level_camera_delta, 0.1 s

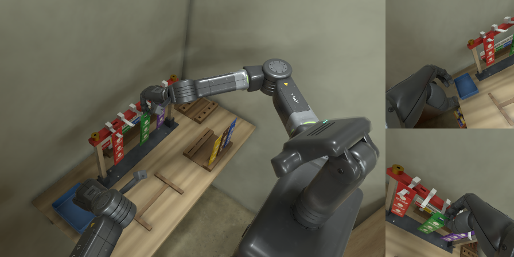R -75 802 783, -16 98 12, -80 -20 57, 0, tips 15 39 124, 23 52 126, 6 52 126, -10 42 56, -22 42 51. L -178 804 421, -1 98 22, 81 14 -57, 31, tips 15 -23 125, 24 -70 125, 6 -70 125, -10 -40 66, -22 -39 59. Base. Camera 1127, 8 74 66, 99 -11 0

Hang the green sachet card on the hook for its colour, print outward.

R490504508500502500500t500507498i500497499m500496498r500500500l501500500 Lt500500500i500500500m500500500r500499500l500500500 B500500500
